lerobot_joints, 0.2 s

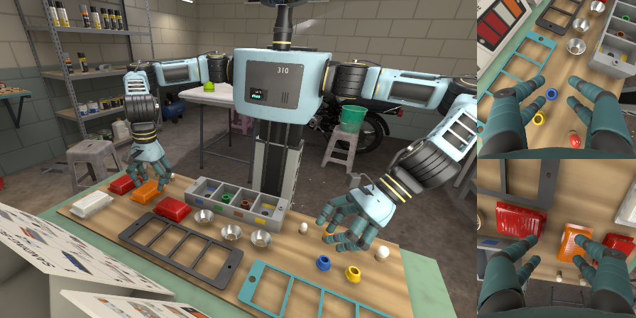R joints 81 52 -90 101 -97 84 -54, 481 -222 86, 0 0 -100, 23 -97 0, 53, tips 19 -35 131, 19 34 131, -19 34 131, -19 -34 131. L joints 96 84 -112 110 -65 46 -142, 466 277 106, 28 -55 -78, -89 -46 0, 33, tips 19 25 131, 19 -25 131, -19 -25 131, -19 25 131. Torso joints 731. Base. Camera 878 236 464, -81 -37 -47, -43 90 4
{"right_j1.pos": 81.1, "right_j2.pos": 51.8, "right_j3.pos": -89.6, "right_j4.pos": 100.8, "right_j5.pos": -96.8, "right_j6.pos": 84.4, "right_j7.pos": -53.8, "right_grip.pos": 47, "right_thumb_x.pos": 18.6, "right_thumb_y.pos": -34.8, "right_thumb_z.pos": 131.1, "right_index_x.pos": 18.6, "right_index_y.pos": 34.3, "right_index_z.pos": 131.1, "right_middle_x.pos": -18.6, "right_middle_y.pos": 34.3, "right_middle_z.pos": 131.4, "right_ring_x.pos": -18.6, "right_ring_y.pos": -34.3, "right_ring_z.pos": 131.1, "left_j1.pos": 96.0, "left_j2.pos": 83.5, "left_j3.pos": -112.5, "left_j4.pos": 109.9, "left_j5.pos": -64.6, "left_j6.pos": 45.7, "left_j7.pos": -141.8, "left_grip.pos": 29, "left_thumb_x.pos": 18.7, "left_thumb_y.pos": 24.6, "left_thumb_z.pos": 131.2, "left_index_x.pos": 18.6, "left_index_y.pos": -24.5, "left_index_z.pos": 130.9, "left_middle_x.pos": -18.6, "left_middle_y.pos": -25.1, "left_middle_z.pos": 131.1, "left_ring_x.pos": -18.6, "left_ring_y.pos": 24.8, "left_ring_z.pos": 131.3, "t1.pos": 731.1, "forward.pos": 0.0, "left.pos": 0.0, "turn_left.pos": 0.0}

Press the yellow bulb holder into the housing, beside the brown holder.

{"right_j1.pos": 81.1, "right_j2.pos": 51.7, "right_j3.pos": -89.6, "right_j4.pos": 100.8, "right_j5.pos": -96.9, "right_j6.pos": 84.5, "right_j7.pos": -53.8, "right_grip.pos": 47, "right_thumb_x.pos": 18.6, "right_thumb_y.pos": -34.1, "right_thumb_z.pos": 131.3, "right_index_x.pos": 18.6, "right_index_y.pos": 34.4, "right_index_z.pos": 131.4, "right_middle_x.pos": -18.6, "right_middle_y.pos": 34.4, "right_middle_z.pos": 131.4, "right_ring_x.pos": -18.6, "right_ring_y.pos": -34.4, "right_ring_z.pos": 131.4, "left_j1.pos": 94.9, "left_j2.pos": 85.0, "left_j3.pos": -111.2, "left_j4.pos": 103.3, "left_j5.pos": -61.7, "left_j6.pos": 47.2, "left_j7.pos": -145.3, "left_grip.pos": 30, "left_thumb_x.pos": 18.7, "left_thumb_y.pos": 24.9, "left_thumb_z.pos": 131.1, "left_index_x.pos": 18.6, "left_index_y.pos": -24.6, "left_index_z.pos": 130.9, "left_middle_x.pos": -18.6, "left_middle_y.pos": -24.8, "left_middle_z.pos": 131.0, "left_ring_x.pos": -18.6, "left_ring_y.pos": 24.4, "left_ring_z.pos": 130.7, "t1.pos": 731.1, "forward.pos": -0.1, "left.pos": 0.0, "turn_left.pos": 0.0}
